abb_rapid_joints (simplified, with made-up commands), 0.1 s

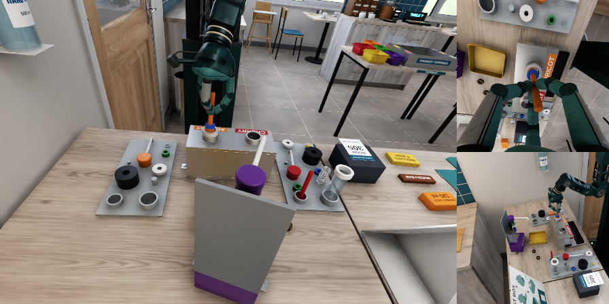R joints 0 -5 133 -17 -93 -160, 364 -29 215, -4 0 -100, -90 44 3, 6, tips 0 -9 151, 13 7 152, -9 5 152. Torso joints 803. Base. Camera 898 -80 505, -77 15 -62, 12 99 10
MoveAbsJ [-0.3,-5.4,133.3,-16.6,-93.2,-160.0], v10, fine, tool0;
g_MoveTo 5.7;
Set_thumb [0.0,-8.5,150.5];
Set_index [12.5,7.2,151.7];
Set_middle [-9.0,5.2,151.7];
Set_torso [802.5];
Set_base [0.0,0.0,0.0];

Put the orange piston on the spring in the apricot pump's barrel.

MoveAbsJ [0.1,-7.1,128.6,-16.3,-87.2,-158.5], v200, fine, tool0;
g_MoveTo 0.0;
Set_thumb [0.0,-3.0,147.9];
Set_index [-3.5,0.7,143.5];
Set_middle [5.5,-1.3,144.2];
Set_base [-0.1,0.0,0.0];
